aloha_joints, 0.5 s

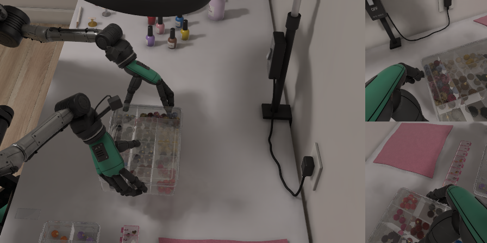R joints 66 44 -90 110 -155 81 -4, 524 -130 102, 59 41 -70, 18 -91 -39, 96, tips 15 -12 123, 21 106 124, 4 106 125, -13 107 122, -28 104 102. L joints 15 19 -18 102 26 -61 32, 527 108 75, 2 -41 -91, -100 -4 -1, 96, tips 14 13 122, 21 -105 124, 4 -106 125, -13 -107 122, -28 -104 102. Torso joints 285. Camera 619 -983 1066, 0 73 -69, 100 3 4
[0.265, 0.337, -0.321, 1.779, 0.451, -1.068, 0.551, 1.00, 0.014, 0.013, 0.122, 0.021, -0.105, 0.124, 0.004, -0.106, 0.125, -0.013, -0.107, 0.122, -0.028, -0.104, 0.102, 1.153, 0.763, -1.566, 1.916, -2.704, 1.411, -0.074, 1.00, 0.015, -0.012, 0.123, 0.021, 0.106, 0.124, 0.004, 0.106, 0.125, -0.013, 0.107, 0.122, -0.028, 0.104, 0.102, 0.285]

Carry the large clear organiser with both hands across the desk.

[-0.034, 0.370, -0.338, 2.071, 0.326, -1.045, 0.645, 1.00, 0.023, 0.009, 0.123, 0.028, -0.103, 0.125, 0.004, -0.106, 0.125, -0.013, -0.107, 0.122, -0.028, -0.104, 0.102, 1.051, 0.901, -1.631, 2.197, -2.846, 1.505, 0.079, 1.00, 0.015, -0.012, 0.123, 0.021, 0.106, 0.124, 0.004, 0.106, 0.125, -0.013, 0.107, 0.122, -0.028, 0.101, 0.104, 0.285]
